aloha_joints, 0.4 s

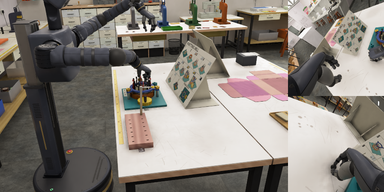R joints 88 -2 -105 84 55 -53 62, 511 178 16, 0 0 -100, 77 63 0, 4, tips 15 33 124, 16 62 125, 7 43 71, -10 40 63, -21 40 56. L joints 114 68 -86 88 100 -80 -2, 551 376 316, 0 0 -100, -91 42 0, 25, tips 15 -27 124, 24 -67 126, 6 -67 125, -10 -40 66, -22 -39 59. Torso joints 630. Base. Camera 576 -1403 629, -4 91 -41, 100 3 -3
[1.991, 1.183, -1.499, 1.542, 1.749, -1.388, -0.031, 0.26, 0.015, -0.027, 0.124, 0.024, -0.067, 0.126, 0.006, -0.067, 0.125, -0.010, -0.040, 0.066, -0.022, -0.039, 0.059, 1.529, -0.026, -1.830, 1.472, 0.963, -0.925, 1.090, 0.05, 0.015, 0.033, 0.124, 0.016, 0.062, 0.125, 0.007, 0.043, 0.071, -0.010, 0.040, 0.063, -0.021, 0.040, 0.056, 0.630, 0.000, 0.000, 0.000]

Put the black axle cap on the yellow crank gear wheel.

[1.991, 1.183, -1.499, 1.543, 1.749, -1.388, -0.031, 0.27, 0.015, -0.027, 0.124, 0.024, -0.068, 0.126, 0.006, -0.067, 0.125, -0.010, -0.040, 0.066, -0.021, -0.039, 0.059, 1.541, -0.024, -1.820, 1.479, 0.977, -0.936, 1.084, 0.00, 0.016, 0.040, 0.123, 0.016, 0.056, 0.124, 0.007, 0.043, 0.067, -0.010, 0.041, 0.059, -0.021, 0.040, 0.054, 0.630, 0.000, 0.000, 0.000]
